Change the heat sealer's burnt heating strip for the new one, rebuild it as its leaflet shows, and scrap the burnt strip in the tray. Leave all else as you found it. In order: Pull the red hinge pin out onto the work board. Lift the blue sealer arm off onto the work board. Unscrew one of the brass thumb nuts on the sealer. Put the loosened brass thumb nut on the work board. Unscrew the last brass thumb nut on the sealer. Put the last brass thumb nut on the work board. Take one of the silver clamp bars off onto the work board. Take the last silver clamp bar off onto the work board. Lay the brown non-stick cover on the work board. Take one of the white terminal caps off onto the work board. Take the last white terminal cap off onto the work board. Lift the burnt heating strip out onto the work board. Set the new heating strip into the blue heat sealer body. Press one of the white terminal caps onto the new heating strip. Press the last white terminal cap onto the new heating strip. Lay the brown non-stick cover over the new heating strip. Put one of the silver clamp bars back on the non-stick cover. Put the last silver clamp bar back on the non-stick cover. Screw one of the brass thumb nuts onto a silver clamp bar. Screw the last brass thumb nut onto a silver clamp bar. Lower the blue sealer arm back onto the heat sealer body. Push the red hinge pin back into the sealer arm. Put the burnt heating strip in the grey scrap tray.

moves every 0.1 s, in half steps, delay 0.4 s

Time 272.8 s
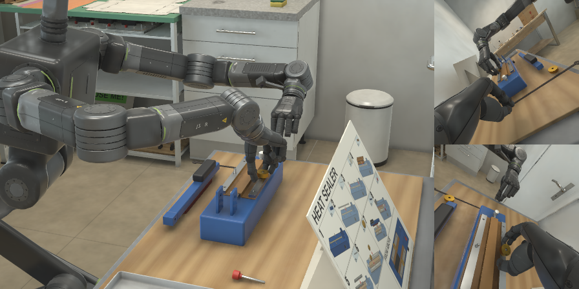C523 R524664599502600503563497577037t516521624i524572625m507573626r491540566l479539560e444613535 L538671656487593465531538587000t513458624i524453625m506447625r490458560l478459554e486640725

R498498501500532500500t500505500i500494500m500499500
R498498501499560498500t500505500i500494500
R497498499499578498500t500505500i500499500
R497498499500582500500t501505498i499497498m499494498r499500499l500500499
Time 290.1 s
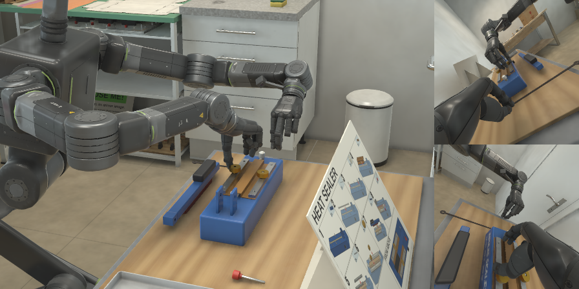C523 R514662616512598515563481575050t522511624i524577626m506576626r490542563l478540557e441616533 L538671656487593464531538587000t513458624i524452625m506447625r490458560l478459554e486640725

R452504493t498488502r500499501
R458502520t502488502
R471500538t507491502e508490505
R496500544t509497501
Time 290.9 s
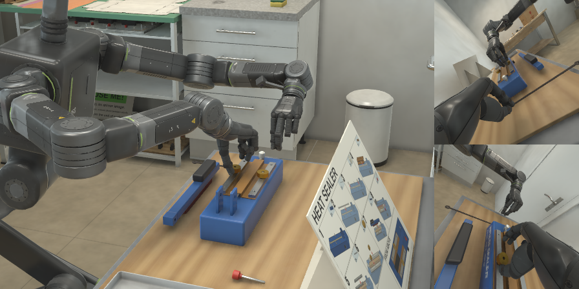C523 R509662610513598515563481575052t507510624i524577626m506576626r490540566l479539559e435616528 L538671655487593465531538587000t513458624i524452625m506447625r490458560l478459554e486640725

R526498461t494510500
R503500454t492503500
R481502456t490497500
R462502471t491491500
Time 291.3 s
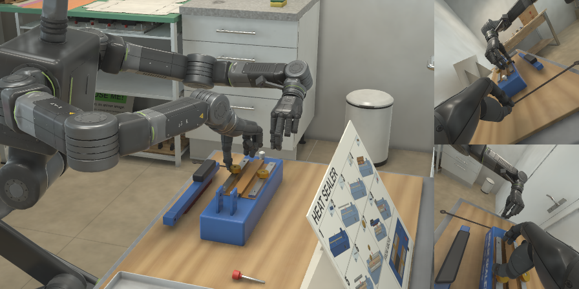C523 R514662616511598515563481575052t523510625i524577626m506576626r490540566l479539559e441616532 L538671656487593464531538587000t513458624i524452625m506447625r490458560l478459554e486640725

R453504491t494486501e472494480
R456504516t499481502
R466506534t506480503
R489510544t511483503
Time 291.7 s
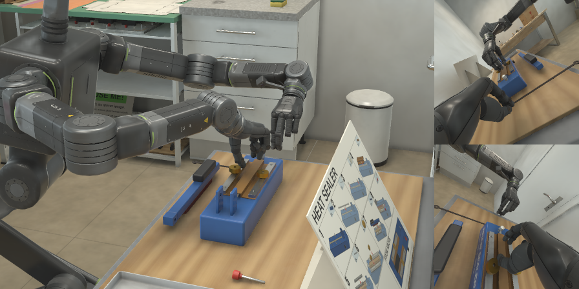C523 R516661609513598515563480575032t517530623i524577626m506576626r490540566l479539559e438617531 L538671656487593464531538587000t513458624i524452625m506447625r490458560l478459554e486640725

R509514543t515489503 Li501498500
R530518527t519495503
R538518510t522504503
R532520488t522512502
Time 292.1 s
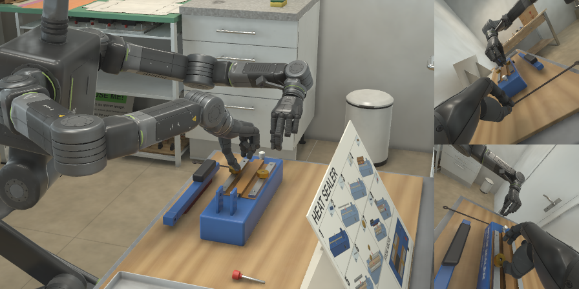C523 R510660610514598515563480575043t501518622i524577626m506576626r490540566l479539559e435615528 L538671655487593465531538587000t513458624i524452625m506447625r490458560l478459554e486641725

R521522473t517519501
R501522467t511525500
R482522469t505526499
R467520483t499525499e463508473
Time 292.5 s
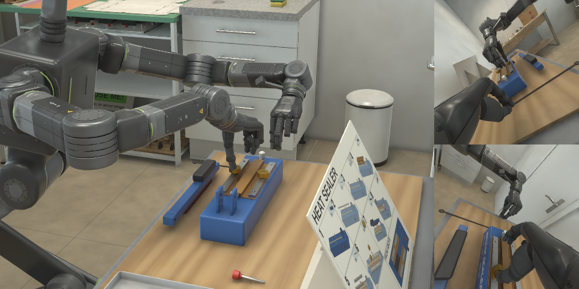C523 R514659614512598513563482576065t509497623i524577626m506576626r490540566l479539559e441615533 L538671655487593465531538587000t513458624i524453625m506447625r490458560l478459554e486641724

R458518499t497521498e469502479
R463516524
R473516541t499510499
R493514551
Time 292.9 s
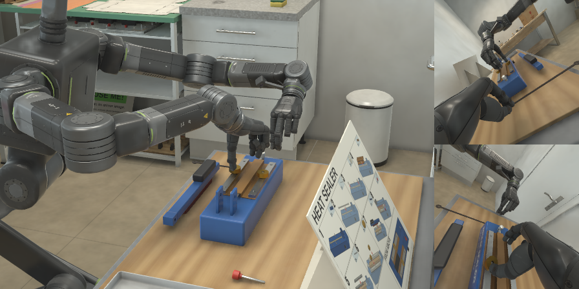C523 R516660608511599513563483576053t526508624i524577626m506576626r490540566l479539559e439616531 L538671656487593465531538587000t513458624i524453625m506447625r490458560l478459554e486641724

R510514552t509509500
R527516538t514513500
R537518520t517520500 Li500498500
R536520497t518528500
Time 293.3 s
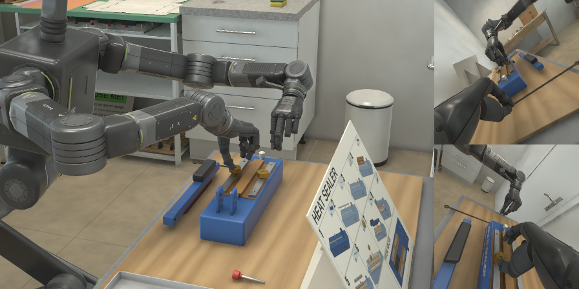C523 R510660609512598514563482575043t511519623i524577626m506576626r490540566l479539559e435615528 L538671655487593465531538587000t513458624i524453625m506447625r490458560l478459554e486640724

R527522482t514535498
R517522485t509539497
Rt503541495 Li501498500
Rt501540494
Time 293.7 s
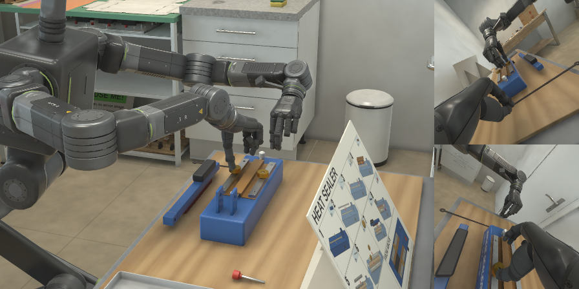C523 R514659613512599512563483576062t511500624i524577626m506576626r490540566l479539559e441615532 L537671655487593465531538587000t513458624i524453625m506447625r490458560l478459554e486640724

Rt499540494
Rt497540493
Rt496540493
Rt494541492
